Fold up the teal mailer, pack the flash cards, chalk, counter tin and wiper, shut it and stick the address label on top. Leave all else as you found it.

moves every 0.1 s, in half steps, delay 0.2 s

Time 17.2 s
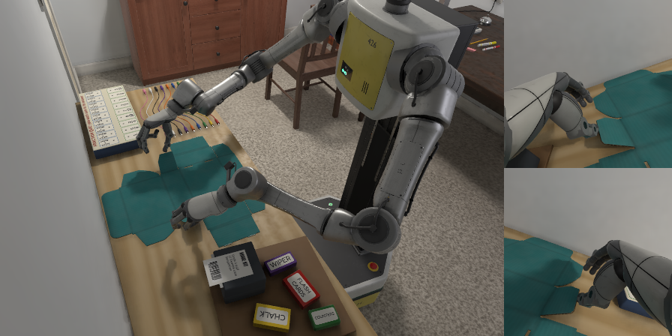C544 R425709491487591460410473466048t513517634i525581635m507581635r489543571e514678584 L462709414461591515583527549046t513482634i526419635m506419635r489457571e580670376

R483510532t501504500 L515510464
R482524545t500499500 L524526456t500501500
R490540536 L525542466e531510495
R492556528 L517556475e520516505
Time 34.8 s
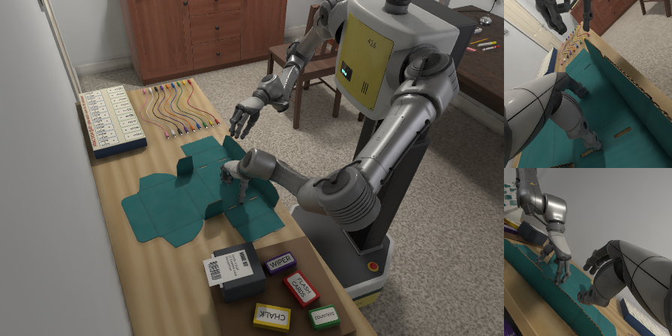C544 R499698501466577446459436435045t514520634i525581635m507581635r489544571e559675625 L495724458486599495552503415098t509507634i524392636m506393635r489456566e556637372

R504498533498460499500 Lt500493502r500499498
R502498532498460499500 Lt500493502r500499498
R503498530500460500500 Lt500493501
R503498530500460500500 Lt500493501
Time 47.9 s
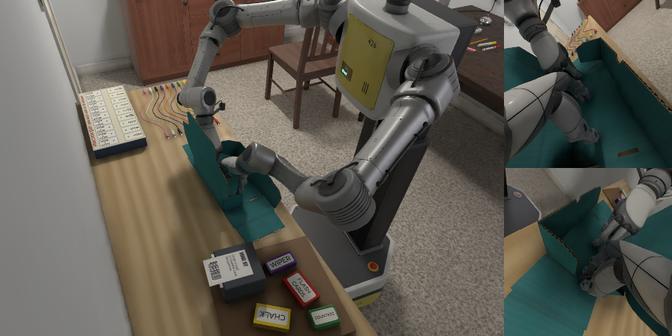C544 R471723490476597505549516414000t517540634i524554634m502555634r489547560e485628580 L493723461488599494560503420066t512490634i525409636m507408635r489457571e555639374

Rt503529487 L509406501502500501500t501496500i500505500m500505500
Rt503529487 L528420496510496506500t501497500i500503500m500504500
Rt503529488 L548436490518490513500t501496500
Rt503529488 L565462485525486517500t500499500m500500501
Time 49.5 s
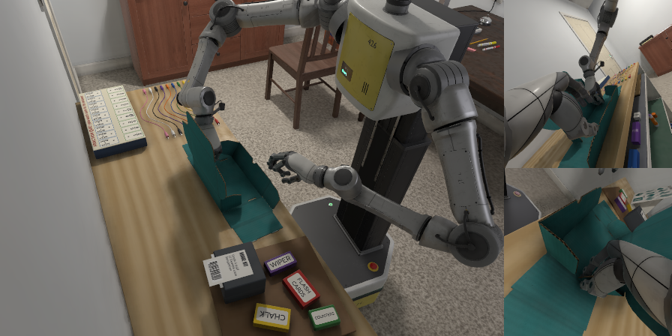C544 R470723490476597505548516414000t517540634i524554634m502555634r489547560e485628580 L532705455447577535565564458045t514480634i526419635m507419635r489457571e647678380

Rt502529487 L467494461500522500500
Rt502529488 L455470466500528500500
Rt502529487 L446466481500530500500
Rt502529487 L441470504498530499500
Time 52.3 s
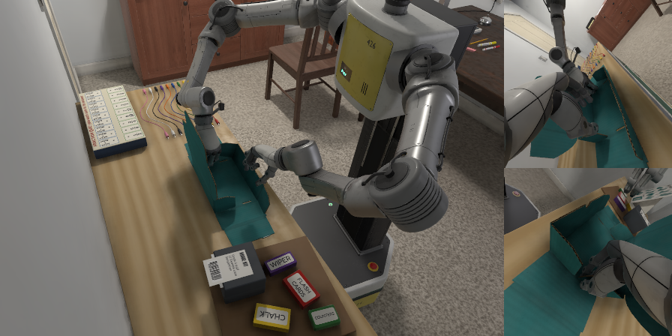C544 R470723490476597505548516414000t517540634i525554634m504553634r489547560e485628580 L511696447461592495550517415045t514480634i526419635m507419635r489457571e568610358

Rt503529487m499489494 L497506498465496500500
Rt503529487i498489495m498488493 L498502499477498500500
Rt503529487 Le479488520
Rt504529487i498490496m497487492
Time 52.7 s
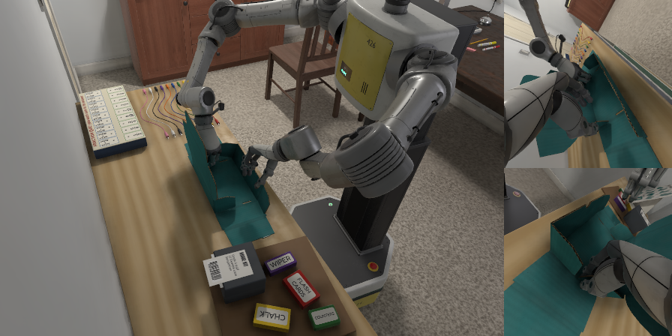C544 R470723490476597505548516414000t517540634i524554634m508553634r489547560e485628580 L509697444461588472552496415045t514480634i526419635m507419635r489457571e555601367

Rt504529487i498491496m498488493
Rt504529487
Rt504529487
Rt505529487i497490496m497487492 L501500505
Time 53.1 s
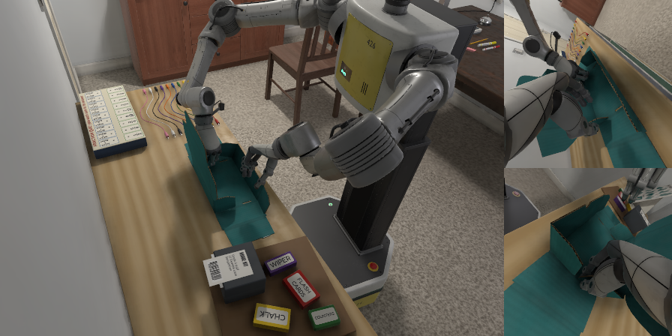C544 R470723490476597505548516414000t517540634i525554634m508553634r489547560e485628580 L509697444461587470552494415045t514480634i526419635m507419635r489457571e554600368

hold
L501500503
hold
hold
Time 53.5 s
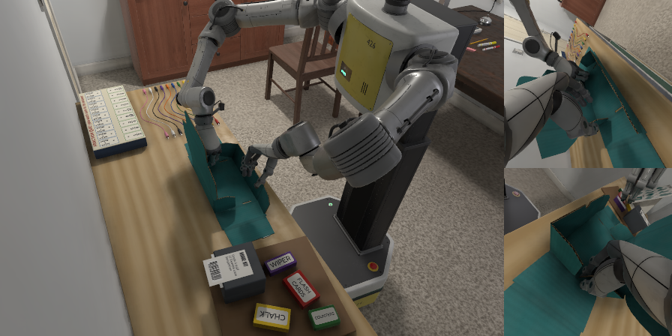C544 R470723490477597505548516414000t517540634i524554634m507553634r489547560e485628580 L509697445461587470552494415045t514480634i526419635m507419635r489457571e554600368

L508498498506486501500
L514496492512472503500
L518496490516466505500
L518496490516466505500e522538483
Rt507530487i498491496m498488493 L518498490516466505500e521536485
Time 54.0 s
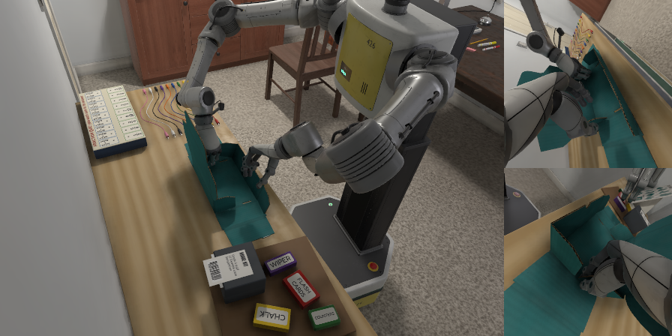C544 R470723490477597505548516414000t517540634i524554634m507553634r489547560e485628580 L511697444464589471563500422045t514480634i526419635m507419635r489457571e558606365

L517498491516468505500e518536490
L517498491515468502500
Rt508530487m497486492 L517498491514466504500
Rt508530486 L520502491514466504500
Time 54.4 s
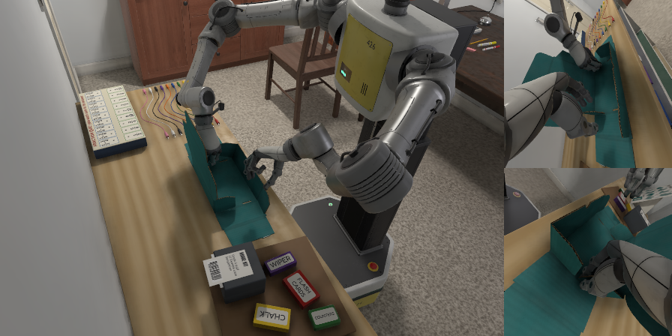C544 R470723490477597505548516414000t517540634i524554634m508553634r489547560e485628580 L515696442469591473580510441045t514480634i526419635m507419635r489457571e562613362

Rt508530486 L518502490516466505500
Rt508530486m498488492 L518502490516466505500
Rt508530486m498488493 L517504491514468504500e512538500
Rt509530486i499492496 L517508491514468504500e510538503
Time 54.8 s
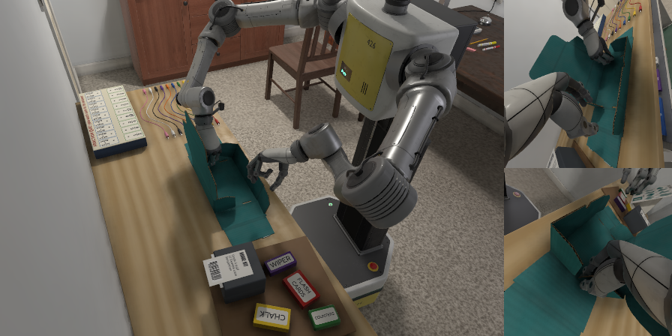C544 R470723490477597505548516414000t517540634i524554634m507553634r489547560e485628580 L519697440473594477592518465045t514480634i526419635m507419635r489457571e567623360

Rt509530486m498487492 L517508491514466504500e512542503
Rt509530486m497486491 L518508490514466504500e517546503
Rt509530487i498492497m497486492 L520510491514466504500e516546505
Rt510530486i498493497m499489494 L520510491514466504500e514542504
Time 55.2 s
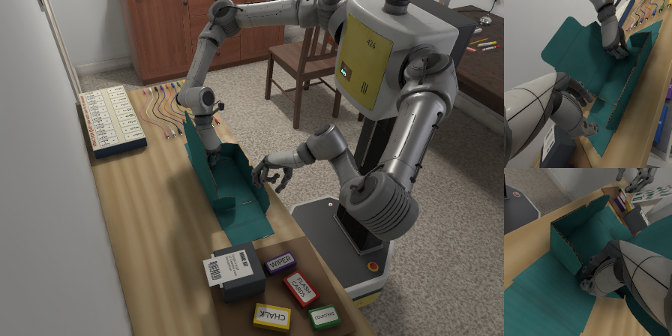C544 R470723490477597505548516414000t517540634i525554634m508553634r489547560e485628580 L522698438475595481597523488045t514480634i526419635m507419635r489457571e569630361

Rt510530486 L518510490514468504500e516538505
Rt510530487i498492497m498487492 L517510491514468504500e517540506
Rt510530486m496485490 L517510491514468504500e517540506
Rt510530486m497486491 L512506496508480502500
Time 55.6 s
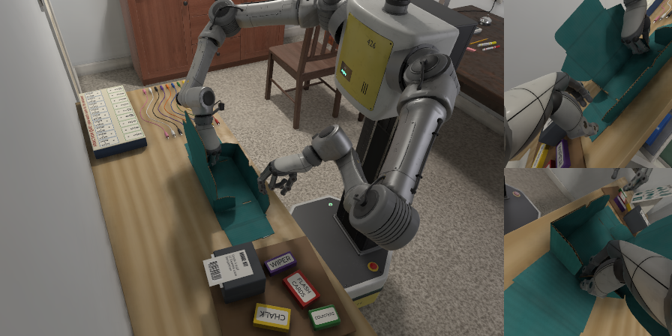C544 R470723490476597505548516414000t517540634i525554634m509553634r489547560e485628580 L526700436477596486596525515045t514480634i526419635m507419635r489457571e573639361

Rt510530486m499489494
Rt511530487
Rt511530486m497486491 L500500500
Rt511530486m496485490 L500504500500500500500
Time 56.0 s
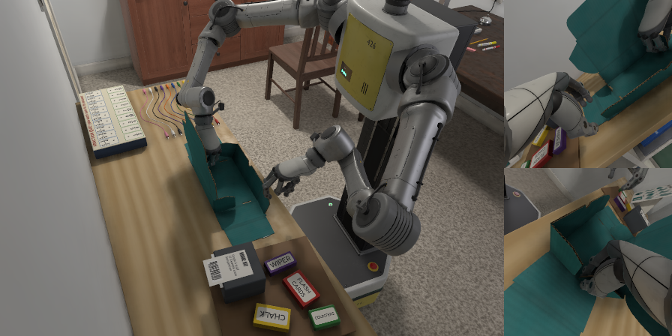C544 R470723490477597505548516414000t517540634i525554634m509553634r489547560e485628580 L528702434477597489592525530045t514480634i526419635m507419635r489457571e575645362

Rt511530486m497485491 L494522499
Rt512530486m498487493 L486540496500498500500
Rt512530486m499489494 L484546495e501512505
Rt512530486 L487542494e500508504
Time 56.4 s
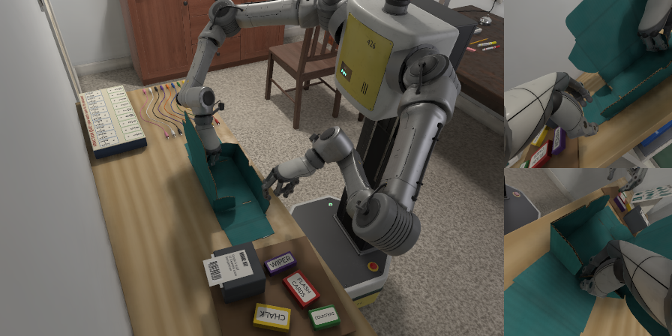C544 R470723490477597505548516414000t517540634i525554634m506553634r489547560e485628580 L527705434477597489592525531045t514480634i526419635m507419635r489457571e576647363

Rt512530486 L489538496501500503500e500508504
Rt512530486 L490534497
Rt512530486 L490532497
Rt512530486m500490494 L492530498
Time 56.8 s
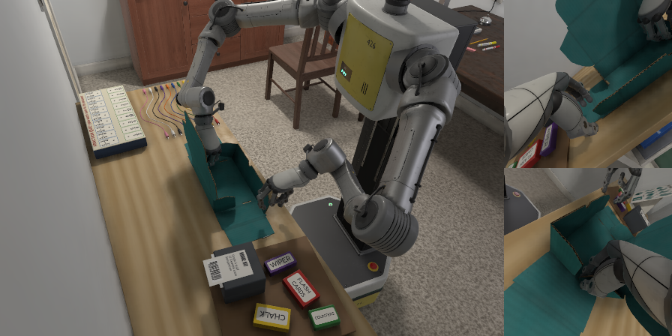C544 R470723490477597505548516414000t517540634i525554634m506553634r489547560e485628580 L524714433477597489591526531045t514480634i526419635m507419635r489457571e576648364

Rt512530486 L496520500
Rt512530486m499488493
Rt513530486i498492496m497485491
Rt513530486m498486492
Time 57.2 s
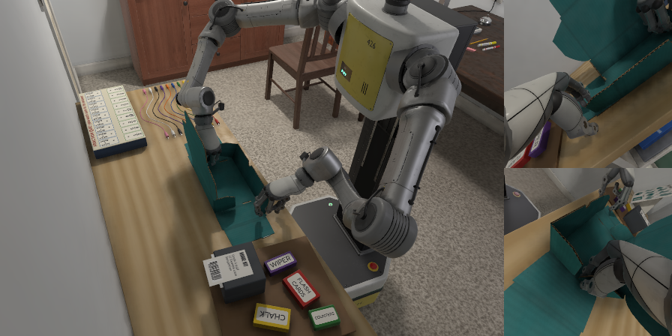C544 R470723490477597505548516414000t517540634i525554634m509553634r489547560e485628580 L523720432476597489591526531045t514480634i526419635m507419635r489457571e577651365

Rt513530486m500490495
Rt513530486i498491496m500491495 L500498500
Rt513530486
Rt513530486i498492497m501492496 L499498497
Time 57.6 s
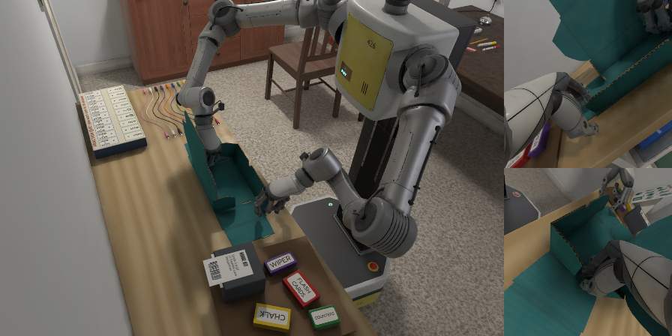C544 R470723490476597505548516414000t517540634i525554634m505553634r489547560e485628580 L523720432476597489591526531045t514480634i526419635m507419635r489457571e577651364

Rt513530486m502493497
Rt513530486
Rt513530486m501491495
Rt513530486m500489493
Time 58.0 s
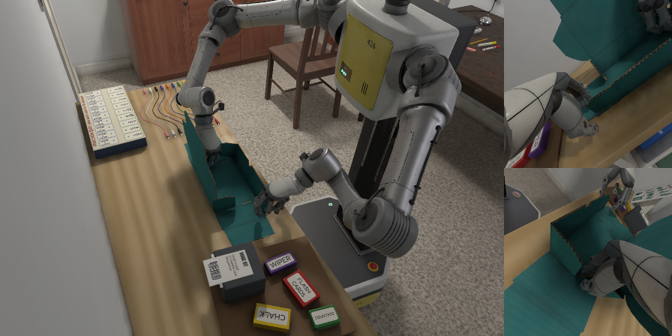C544 R470723490476597505548516414000t517541634i525554634m505554634r489547560e485628580 L522720432476597489591526532045t514480634i526419635m507419635r489457571e577650364

Rt513530486 L501498503501500498500
Rt513530486m500490494 L500498504502498497500
Rt513530486m502493497
Rt513530486m503495497 L501500503
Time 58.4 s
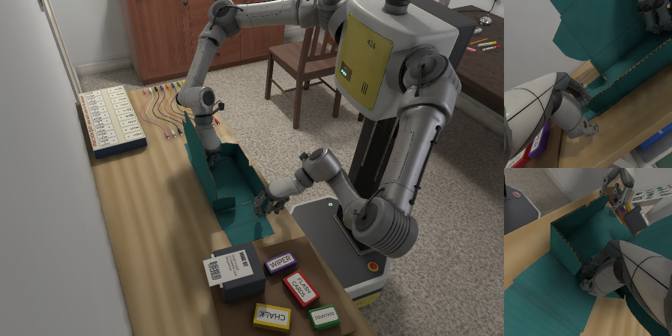C544 R470723490477597505548516414000t517540634i525554634m503553634r489547560e485628580 L522720432477597490591525532045t514480634i526419635m507419635r489457571e576650364

Rt513530486i498491496m503494497
Rt513530486m501490494
Rt513529486i498491496m499488493
Rt513530486i497492497m498486492 Lt502485500i501506501
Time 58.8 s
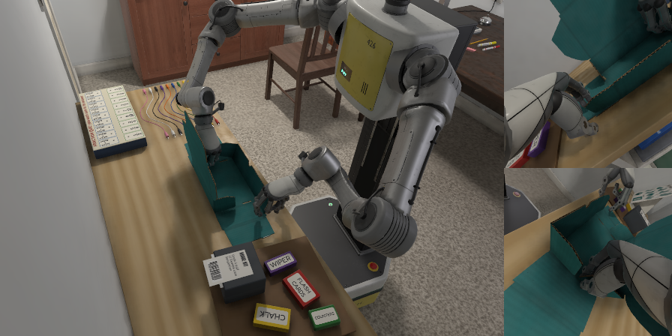C544 R470723490477597505548516414000t517541634i526555634m507554634r489547560e485628580 L522720432478597490591524533045t514480634i526419635m507419635r489457571e576650364

Rt513530486m496484490 Li502506501
Rt513530486m497485491 Lt502485500i501507500
Rt513530486i498491496m499488493 Lt503484498i500509499
Rt513530486m499489494 Lt502486498i499509499
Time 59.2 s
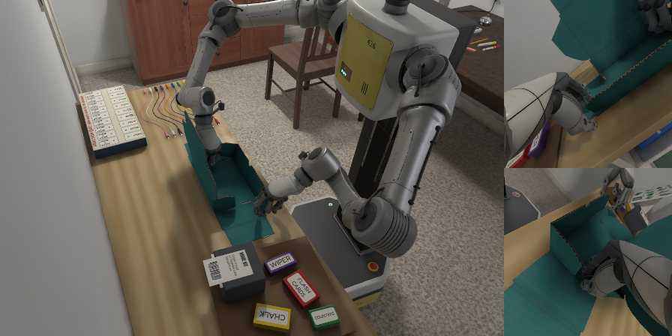C544 R470723490477597505548516414000t517540634i525554634m506553634r489547560e485628580 L522720432478597490591524533029t516467634i527424636m507419635r489457571e576650364

Rt513530486m500490494 Li499508499
Rt513530486m500489494 Li498508498
Rt513530486m498488492 Lt500498499i498509498
Rt513530486m502494497 Lt501497499i498509498
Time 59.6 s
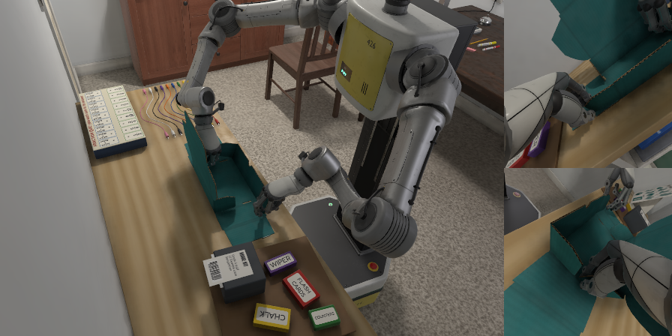C544 R470723490477597505548516414000t517540634i525554634m505553634r489547560e485628580 L522720432478597490591524533010t518453633i526435635m507419635r489457571e576650364

Rt513530486m502493496 Lt501495498i499508498
Rt513530486i498492496m499488493 Lt502492497i499509497
Rt513530486m499488493 Lt502490496
Rt513530486m500490494 Lt502488495
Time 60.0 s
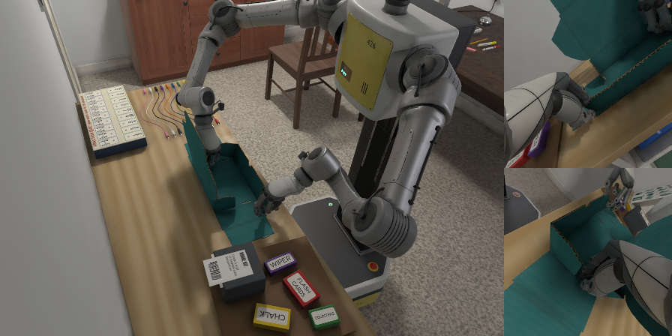C544 R470723490477597505548516414000t517541634i525554634m506554634r489547560e485628580 L522720432478597490591524533009t518454633i525439634m507419635r489457571e576650364

Rt513530486m501490495 L497496501497506501500t503487495
Rt513530486i497492497m499488493 L494492499492516502500e491478495
Rt513530486m500490495 L491490499489524503500e489468491
Rt513530486i497491496m498487492 L489492498489526503500e492468490
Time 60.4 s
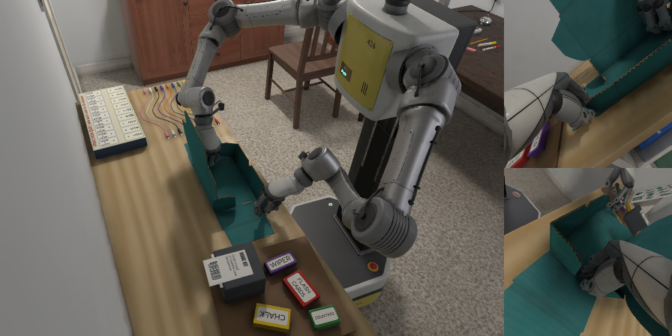C544 R470723490476597505548516414000t517541634i526554634m505553634r489547560e485628580 L522720432477597490592525531008t518453633i526439635m507419635r489457571e576650364

Rt513530486m500490494 L487492499489526503500e490466489
Rt513530486m501490495 L486492501489526503500e489468491
Rt513530486 L487492502487526502500e488468493
Rt513530486m501491495 L487490502487526502500
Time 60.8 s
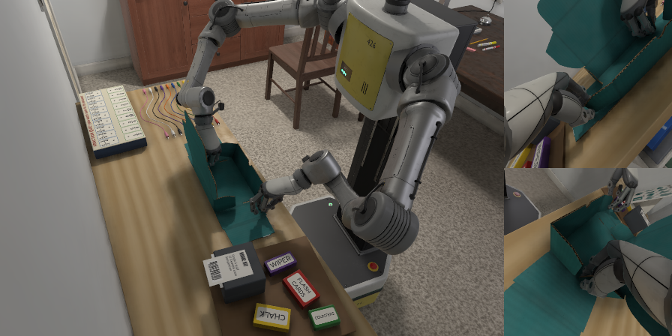C544 R470723490477597505548516414000t517541634i525554634m505553634r489547560e485628580 L519718432473595486595529512007t518452632i526438635m507419635r489457571e574644362

Rt513530486i498490496m498487492 L488490504488526500500
Rt513530487i498491497m498486492 L487490506488526500500
Rt513530486m498487492 L487492506488524500500
Rt513530486 L487492506487524502500e481468500
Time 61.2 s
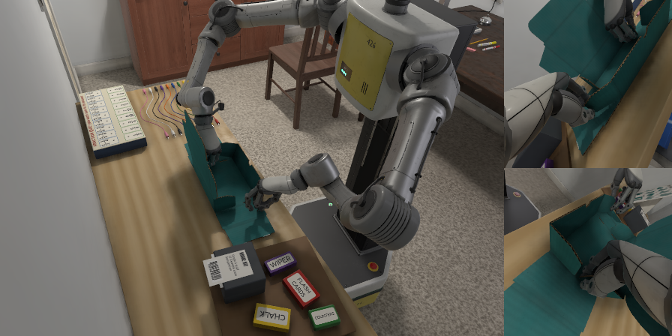C544 R470723490477597505548516414000t517541634i525554634m507553634r489547560e485628580 L516716432469593483595530490007t518452632i526438635m507419635r489457571e572637361

Rt513530486m499488493 L487490506487526502500
Rt513530486m498487492 L489492507487526499500
Rt513530486m499488493 L489492510487524499500
Rt513530486i498491496m500489494 L489490510486524501500
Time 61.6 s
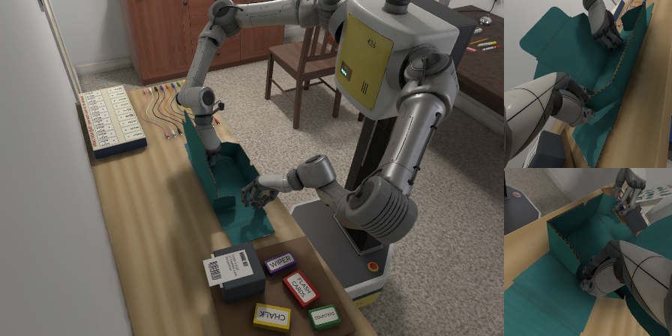C544 R470723490477597505548516414000t517540634i525554634m506553634r489547560e485628580 L512715433464591480590528467007t518452632i526438635m507419635r489457571e568630361

Rt513530486 L490490513486524501500
Rt513530486m503494497 L490492513486524501500e474468508
Rt513530486m504496498 L490494513485524498500e479474508
Rt513530486m502494497 L490492513485524498500e492484502
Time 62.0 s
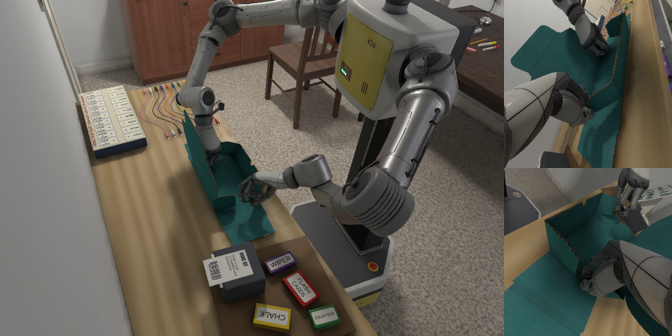C544 R470723490477597505548516414000t517540634i524554634m502553634r489547560e485628580 L510713435460589477583524449007t518452632i526438635m507419635r489457571e564624362

Rt513530486m499488493 L492492514485524498500e492490505
Rt513530486 L492492514486524496500e483478509
Rt513530486i498491496 L491494515486524496500e474468512
Rt513530486m497485491 L490496517487524494500
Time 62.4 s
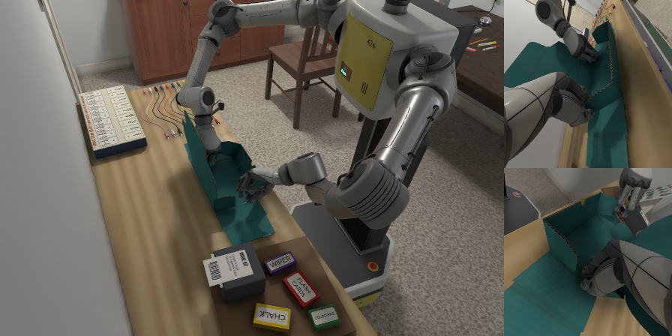C544 R470723490477597505548516414000t517540634i525554634m508553634r489547560e485628580 L508712437457586474572516433007t518452632i526438635m507419635r489457571e561621363

Rt513530486 L491496515487524494500
Rt513530486m497486491 L491494515487524494500e486480508
Rt513530486m499489494 L493496512490518494500e492490505
Rt513530486 L496498507495510497500
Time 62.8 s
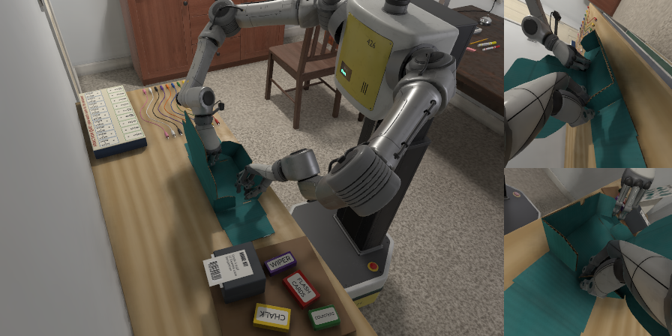C544 R470723490477597505548516414000t517540634i525554634m506553634r489547560e485628580 L505711440455585473561507421007t518452632i526438635m507419635r489457571e557616366

Rt513530486m498487492 L501498503
Rt513530486i498492497m496485491
Rt513530486m497486491
Rt513530486m499489493
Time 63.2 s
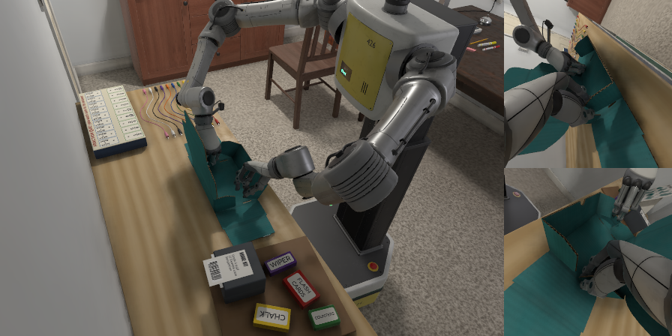C544 R470723490477597505548516414000t517540634i525554634m507553634r489547560e485628580 L504711442455585473554502416007t518452632i526438635m507419635r489457571e556614366

Rt513530486m499488493
Rt513530486i498492496 L501500503
Rt513530486
Rt513530486m500491495
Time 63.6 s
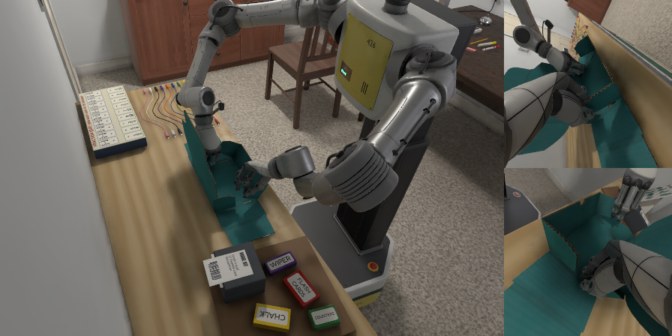C544 R470723490477597505548516414000t517540634i525554634m505553634r489547560e485628580 L504711442455585473554502416007t518452632i526438635m507419635r489457571e556615366

Rt513530486
Rt513530486m501492496
Rt513530486m502493496 L502500501501498498500
Rt513530486 L499502497504494493500
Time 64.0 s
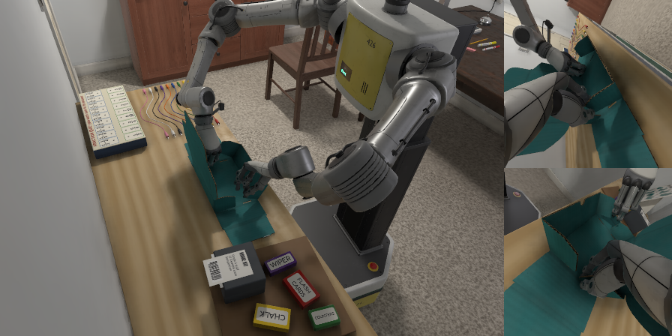C544 R470723490477597505548516414000t517540634i525554634m503553634r489547560e485628580 L504711442455585473554502416007t518452632i526438635m507419635r489457571e556615366

Rt513530486m501491495 L497504493507492488500
Rt513530486m500489494 L492506493510494483500
Rt513530486m500488493 L490508494511496481500
Rt513530486 L490510494510498480500
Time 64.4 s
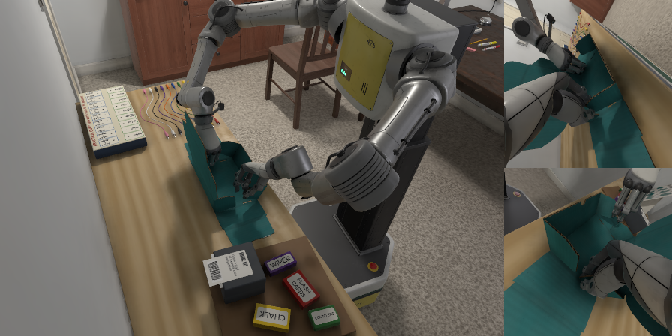C544 R470723491477597505548516414000t517541634i525554634m506554634r489547560e485628580 L504712441463590476558502418007t518452632i526438635m507419635r489457571e556613366

Rt513530486m501490495 L490510494509500477500
Rt513530486m504496498 L489510496509500477500
Rt513530486m503494497 L490510497510500480500
Rt513530486m499488493 L492510498510500480500
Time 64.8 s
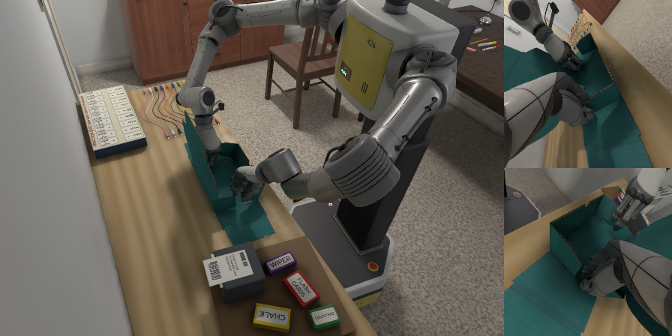C544 R470723490477597505548516414000t517541634i525554634m505553634r489547560e485628580 L502715440476595482558499419007t518452632i526438635m507419635r489457571e556611366

Rt513529487m499487493 L489512498508502479500
Rt513529487m498486492 L489512498508504479500
Rt513530486m497485491 L490512501508506479500
Rt513530486m499488493 L491512504506510483500
